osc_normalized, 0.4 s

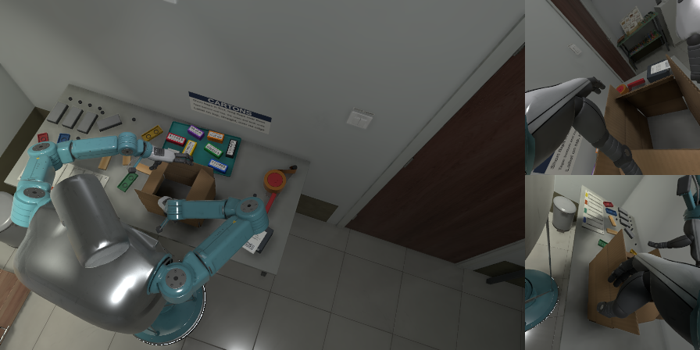R 267 -19 276, -8 -16 -98, 46 87 -18, 45, tips 15 17 124, 21 77 125, 4 77 125. L 439 72 306, 7 -18 -98, -51 84 -19, 96, tips 15 36 106, 21 -130 107, 4 -130 108. Base. Camera -52 -441 1758, 40 11 -91, 43 -90 8

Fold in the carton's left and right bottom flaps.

[-0.002, 0.003, 0.002, 0.000, 0.000, 0.000, 0.07, 0.000, 0.000, 0.000, 0.000, 0.000, 0.000, 0.000, 0.000, 0.000, 0.000, -0.004, -0.178, 0.018, -0.234, -0.398, -1.00, 0.000, 0.000, 0.000, 0.000, 0.000, 0.000, 0.000, 0.000, 0.000, 0.000, 0.000, 0.000]
